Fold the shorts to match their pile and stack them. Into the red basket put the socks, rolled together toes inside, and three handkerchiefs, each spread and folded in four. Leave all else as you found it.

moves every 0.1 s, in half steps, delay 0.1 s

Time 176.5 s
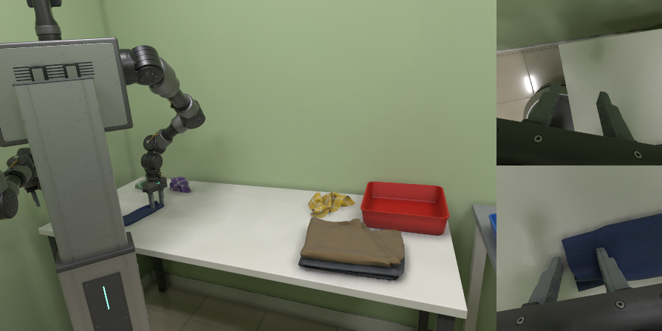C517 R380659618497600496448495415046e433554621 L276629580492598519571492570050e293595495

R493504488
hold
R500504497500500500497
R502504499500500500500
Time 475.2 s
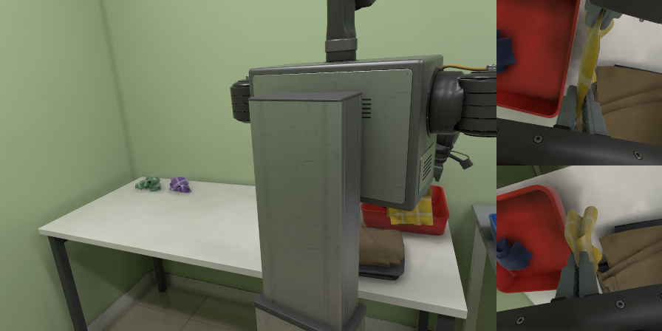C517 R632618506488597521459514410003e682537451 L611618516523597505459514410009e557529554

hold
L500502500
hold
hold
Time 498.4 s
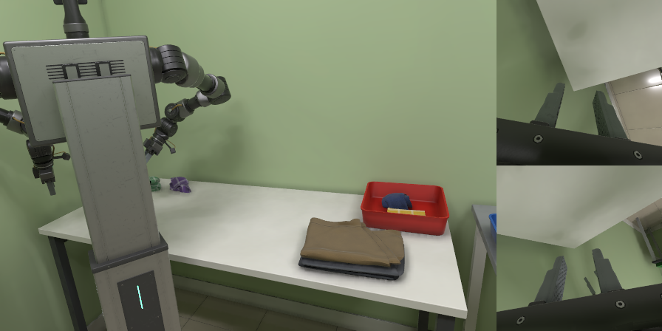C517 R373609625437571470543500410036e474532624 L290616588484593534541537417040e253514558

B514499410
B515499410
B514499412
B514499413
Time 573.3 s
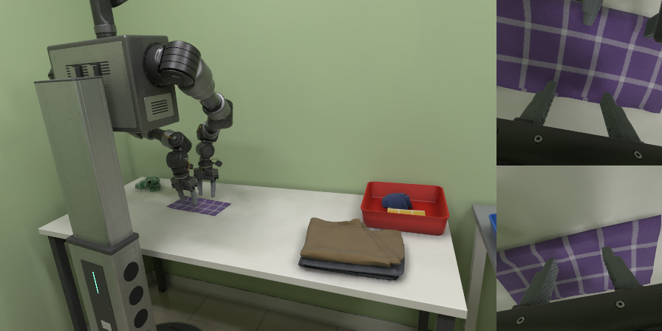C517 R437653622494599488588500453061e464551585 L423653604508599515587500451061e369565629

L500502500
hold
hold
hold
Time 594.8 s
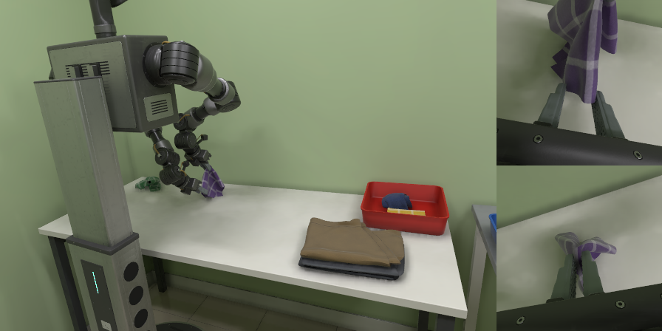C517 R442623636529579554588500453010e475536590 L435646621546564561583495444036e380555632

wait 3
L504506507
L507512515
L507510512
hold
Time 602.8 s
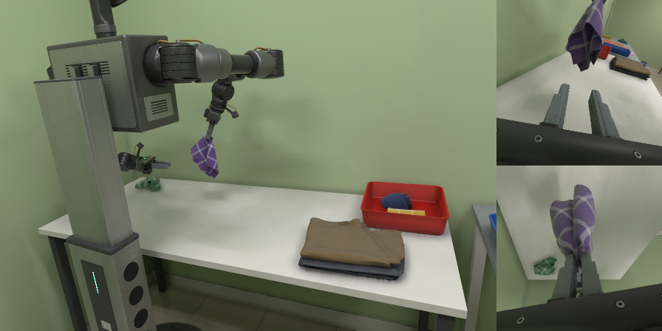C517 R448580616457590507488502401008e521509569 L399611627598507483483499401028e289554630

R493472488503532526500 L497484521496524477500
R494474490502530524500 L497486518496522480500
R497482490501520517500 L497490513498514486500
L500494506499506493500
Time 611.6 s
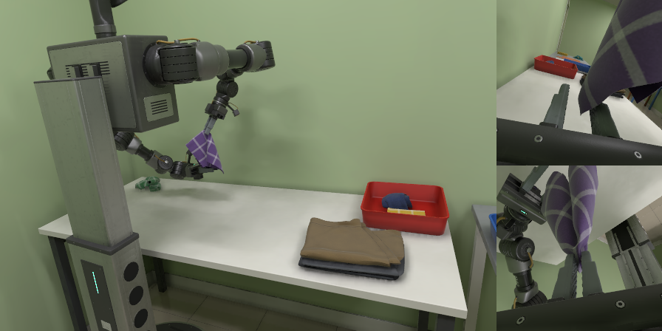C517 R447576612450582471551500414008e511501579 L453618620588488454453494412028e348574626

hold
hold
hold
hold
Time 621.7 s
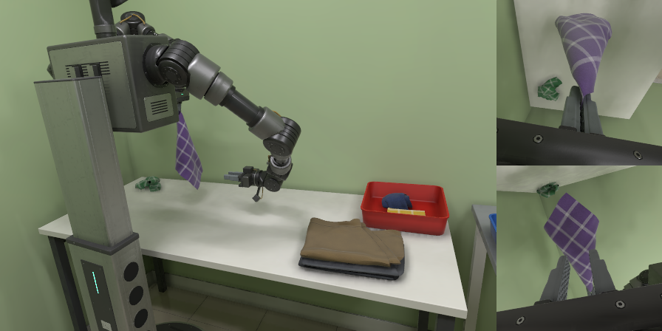C517 R467618594410500544456500410027e522563516 L416560624482598510453500412002e381460640

hold
hold
hold
hold
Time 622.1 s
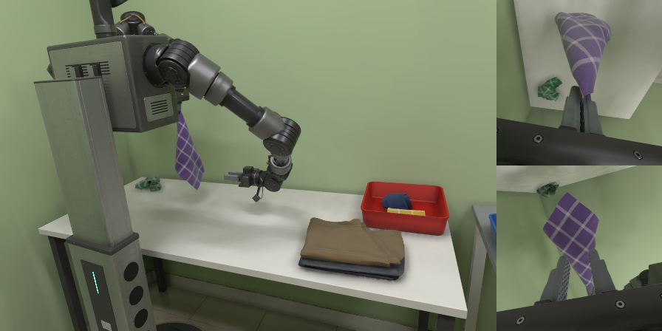C517 R467618594410500544456500410027e522563516 L416560624482598510453500412002e381460640

hold
hold
hold
hold
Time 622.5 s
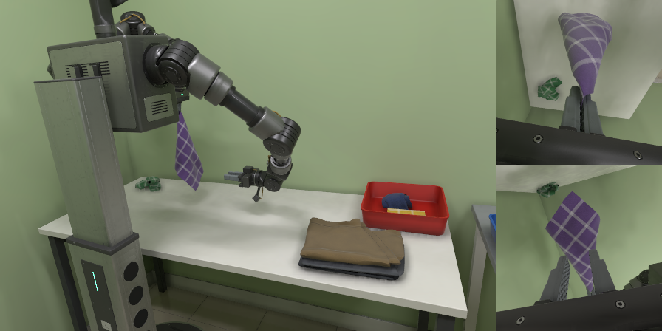C517 R467618594410500544456500410027e522563516 L416560624482598510453500412002e381460640

hold
hold
hold
hold
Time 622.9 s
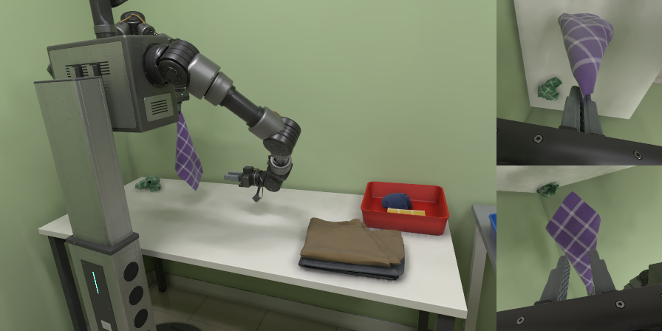C517 R467618594410500544456500410027e522563516 L416560624482598510453500412002e381460640

hold
hold
hold
hold
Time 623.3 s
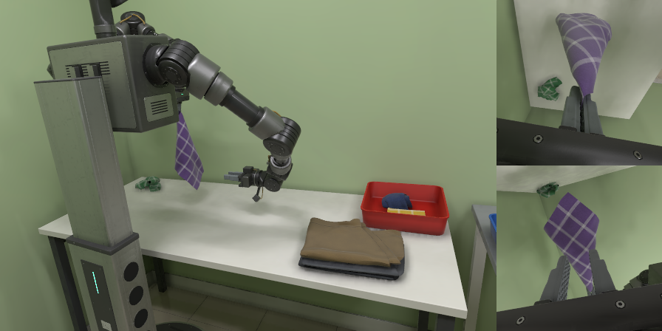C517 R467618594410500544456500410027e522563516 L416560624482598510453500412002e381460640

hold
hold
hold
hold
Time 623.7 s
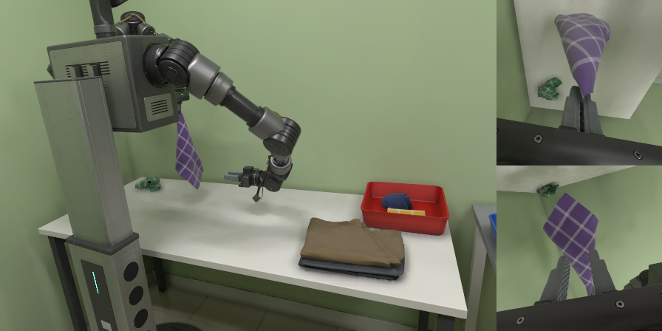C517 R467618594410500544456500410027e522563516 L416560624482598510453500412002e381460640

hold
hold
hold
hold
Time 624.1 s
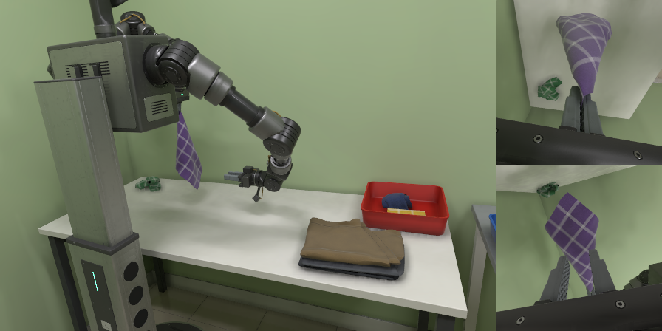C517 R467618594410500544456500410027e522563516 L416560624482598510453500412002e381460640

hold
hold
hold
hold
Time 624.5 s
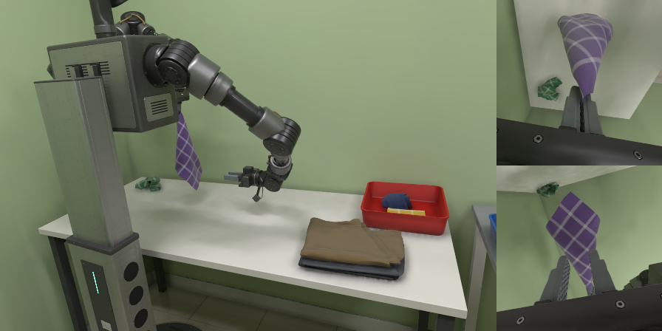C517 R467618594410500544456500410027e522563516 L416560624482598510453500412002e381460640

hold
hold
hold
hold
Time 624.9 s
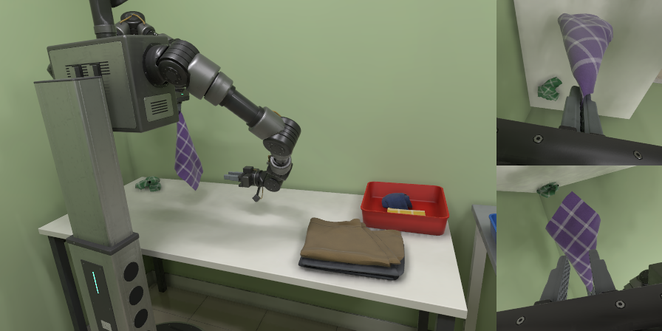C517 R467618594410500544456500410027e522563516 L416560624482598510453500412002e381460640

hold
hold
hold
hold
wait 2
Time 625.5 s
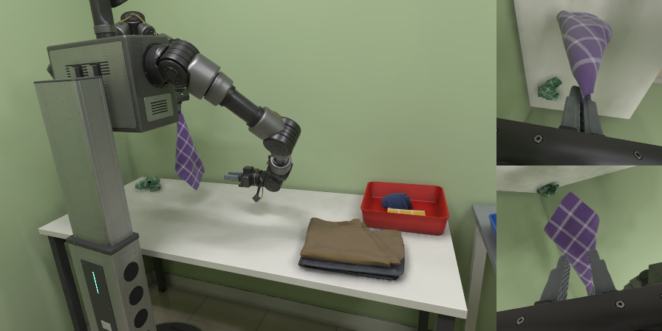C517 R467618594410500544456500410027e522563516 L416560624482598510453500412002e381460640

hold
hold
hold
hold
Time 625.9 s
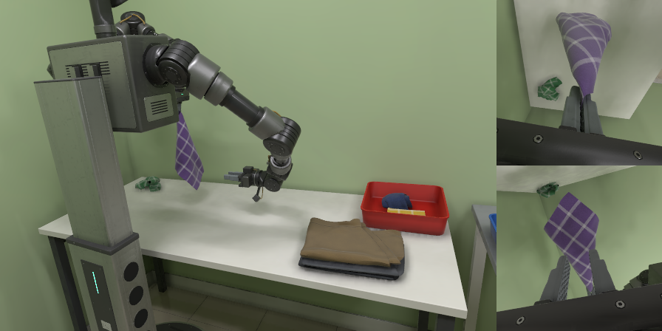C517 R467618594410500544456500410027e522563516 L416560624482598510453500412002e381460640

hold
hold
hold
hold
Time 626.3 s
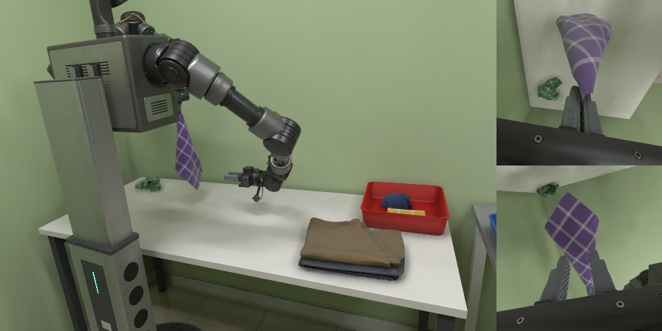C517 R467618594410500544456500410027e522563516 L416560624482598510453500412002e381460640

hold
hold
R498502501 L499500498501512502500
R497502505500502500500 L499500498501524502500
R495504507 L500500497501532502500
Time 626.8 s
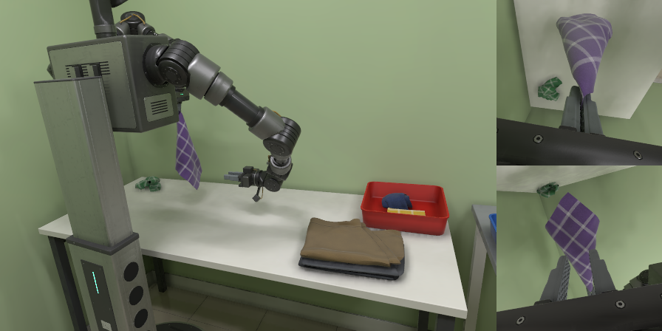C517 R467618594410500544456500410027e522563516 L415560624482598510451500413002e381460640

R495502507500504500500 L500500497503532500500
R494502505 L500500497504534502500
R494502505500504500500 L499498498504534502500
R495504507 L500498497503532503500
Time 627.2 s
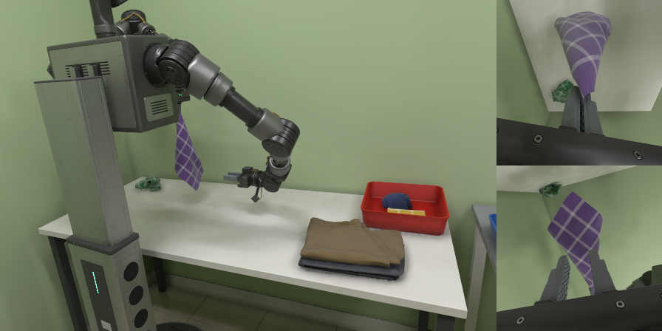C517 R466619595411500546454500411027e521564516 L415560624484597517430501428002e383458638

R495504507500502500500 L500500497501532502500
R494504508500502500500 L500500497501534502500
R494504508500504500500 L499500498501534502500
R495504507500504500500 L500500497503532503500e507488489
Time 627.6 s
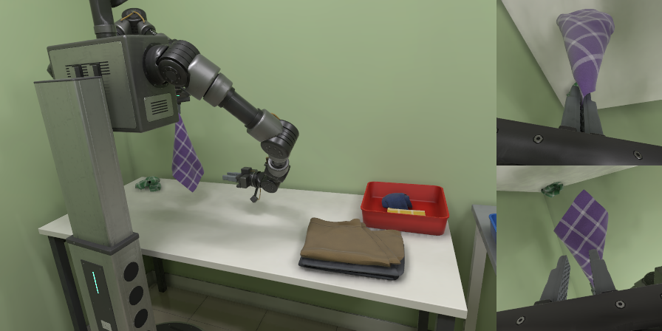C517 R465620596412500548452500412027e520565516 L416560623486597521418500443002e384457637

R495502507500504500500 L500500497503532503500
R497502505 L502498496503532500500
R494504505500502500500 L503500497503532500500
R494504508500504500500 L500500500503534500500
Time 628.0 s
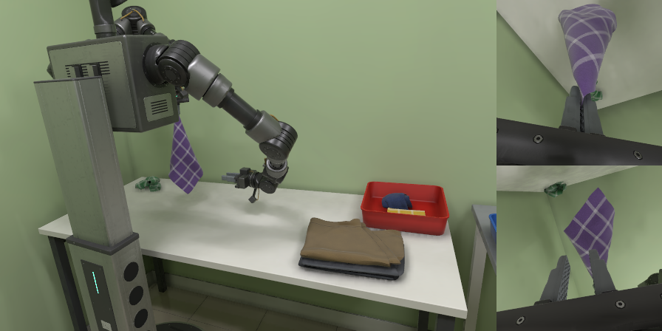C517 R464620598413500550450500413027e519566516 L416560623490596525407500463002e385456635

R492502506 L500500500503536500500
R494500505500504500500 L499500498502536499500
R494500505 L500500497502536499500
R492502506500504500500 L500500497503536500500
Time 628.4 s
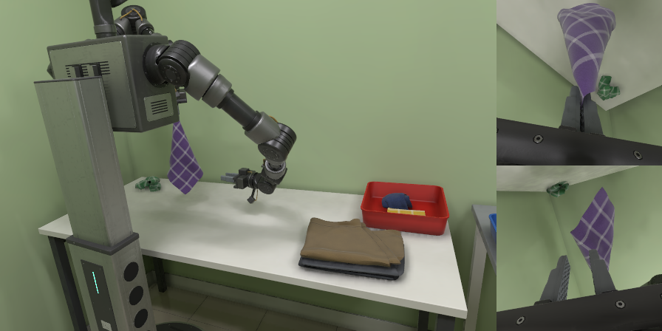C517 R463621599415500552448500415027e518567515 L416560622497596529401501489002e383455636

R494502508 L500500500503538500500
R495502507500504500500 L500500500502538499500e488494505
R495500507500504500500 L500500500502536499500
R492502506500504500500 L499498498502536499500
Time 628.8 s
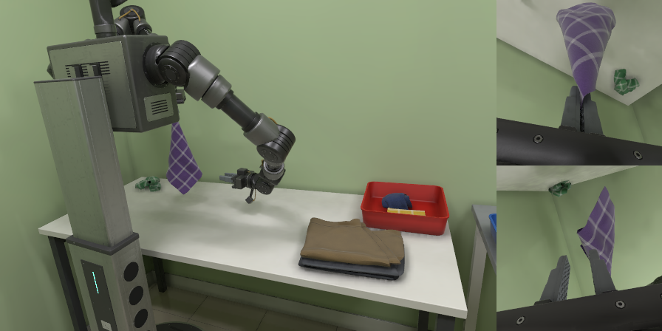C517 R462621600416500554446500416027e516568515 L416560622505595530401501514002e382454636

R492502506500504500500 L500500497503536500500
R495502507 L500500497503536500500
R495500507500504500500 L502500499502536499500
R495500507 L500500497502538499500
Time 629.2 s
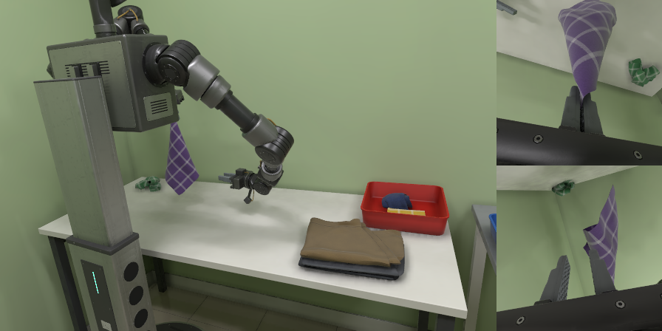C517 R461622602417500556444500417027e515569515 L416560622512595529408500538002e379455639

R492500506500504500500 L500500497502538499500
R492500506 L500500497502536499500
R491502505500504500500 L500498497502536499500
R494502505500504500500 L500500497503536500500
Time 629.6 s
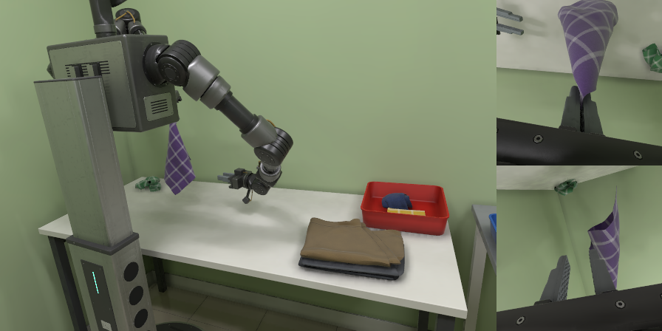C517 R460622603418500557443500418027e515570515 L416560621519594526418501558002e375456642

R494502505 L499500496503534500500
R497500505500502500500 L500500497502522499500
hold
hold
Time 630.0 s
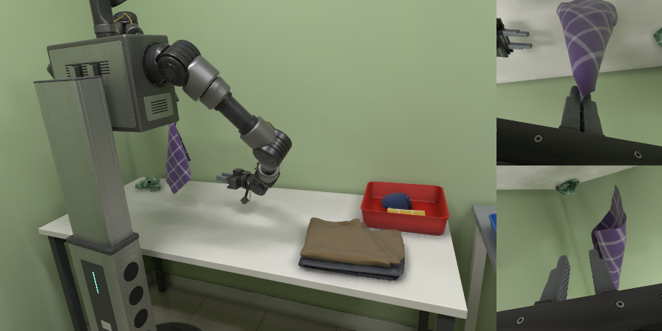C517 R458622604419500559441500419027e514571514 L416560621525594523433500574002e371459645

hold
hold
hold
hold
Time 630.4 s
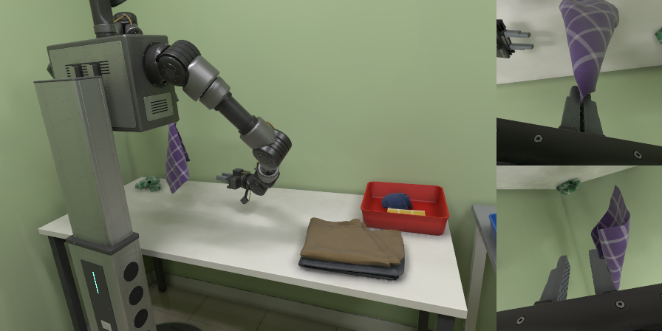C517 R458622604419500559441500419027e514571514 L417560621526594523433500574002e370459645

hold
hold
hold
L500500500500502500500
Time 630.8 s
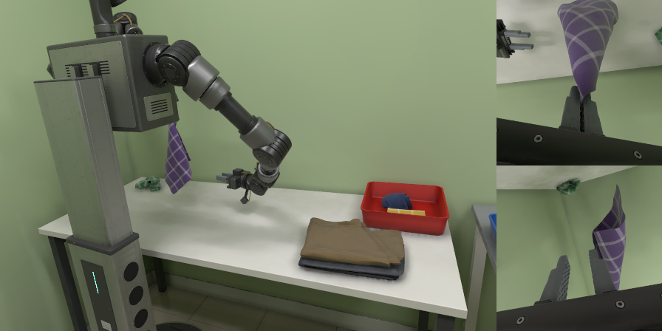C517 R458622604419500559441500419027e514571514 L416560621526594523433500574002e371459645

hold
hold
hold
hold
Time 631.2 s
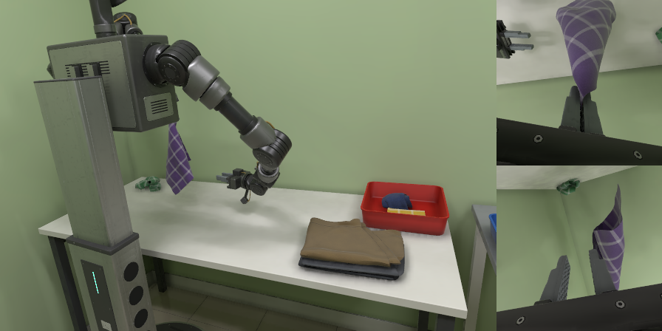C517 R458622604419500559441500419027e514571514 L416560621526594523434500575002e370459645

hold
hold
hold
hold
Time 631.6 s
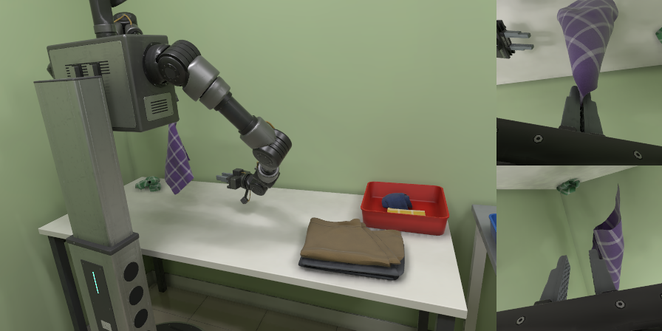C517 R458622604419500559441500419027e514571514 L417560621526594523434500575002e370459645

hold
hold
hold
hold
